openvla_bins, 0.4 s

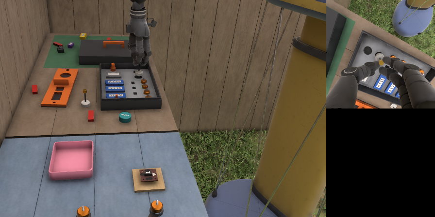R -102 -195 1296, -4 86 51, 55 44 -71, 0, tips 0 -13 176, 15 14 179, -15 6 176. Base. Camera 1412, 7 -85 -52

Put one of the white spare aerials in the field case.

124 134 135 122 135 118 0 128 127 129 128 127 127 128 128 128 128 128 128
